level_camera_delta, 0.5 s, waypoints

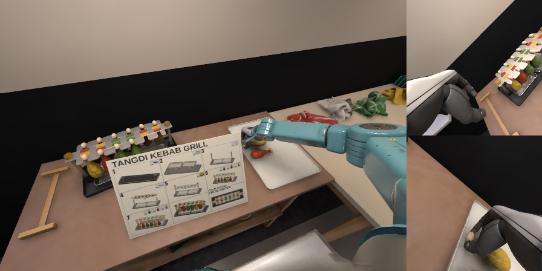R 205 607 533, 0 100 0, -17 0 99, 9, tips 15 29 124, 15 61 125, 6 44 71. L -502 295 214, 0 100 0, 34 0 -94, 20, tips 15 -22 124, 15 -71 126, 6 -43 74. Base. Head -20 46. Camera 629, 0 71 70, 100 0 0

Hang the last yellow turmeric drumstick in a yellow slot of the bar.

R518422504497500520491t501508498i501493498m500500495 L500500500500500500501t500500500i500500500m500500500 E501500
